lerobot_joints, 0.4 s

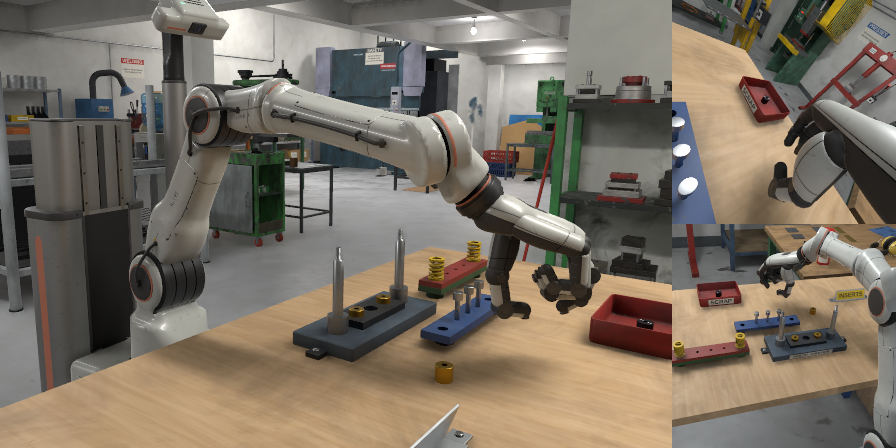R joints 8 22 79 23 56 -73, 768 22 925, 13 8 -99, 84 52 15, 19, tips 25 38 154, 24 95 157, 9 62 105, -14 57 94, -30 55 84. Torso joints 296. Base. Camera 905 -801 1202, -49 85 -19, 86 50 1
{"j1.pos": 8.4, "j2.pos": 21.9, "j3.pos": 78.7, "j4.pos": 23.1, "j5.pos": 56.3, "j6.pos": -73.3, "grip.pos": 14, "thumb_x.pos": 24.5, "thumb_y.pos": 38.2, "thumb_z.pos": 154.2, "index_x.pos": 24.1, "index_y.pos": 95.3, "index_z.pos": 156.5, "middle_x.pos": 8.9, "middle_y.pos": 61.8, "middle_z.pos": 105.2, "ring_x.pos": -13.8, "ring_y.pos": 57.0, "ring_z.pos": 93.9, "little_x.pos": -30.2, "little_y.pos": 55.4, "little_z.pos": 84.5, "t1.pos": 296.3, "forward.pos": 0.0, "left.pos": 0.0, "turn_left.pos": 0.0}

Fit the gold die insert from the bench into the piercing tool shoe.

{"j1.pos": 16.2, "j2.pos": 16.9, "j3.pos": 84.7, "j4.pos": 21.3, "j5.pos": 61.7, "j6.pos": -79.2, "grip.pos": 14, "thumb_x.pos": 24.6, "thumb_y.pos": 38.2, "thumb_z.pos": 154.2, "index_x.pos": 24.1, "index_y.pos": 95.2, "index_z.pos": 156.5, "middle_x.pos": 8.9, "middle_y.pos": 61.9, "middle_z.pos": 104.6, "ring_x.pos": -13.9, "ring_y.pos": 57.1, "ring_z.pos": 93.9, "little_x.pos": -30.0, "little_y.pos": 55.3, "little_z.pos": 84.1, "t1.pos": 296.3, "forward.pos": 0.2, "left.pos": 0.0, "turn_left.pos": 0.0}
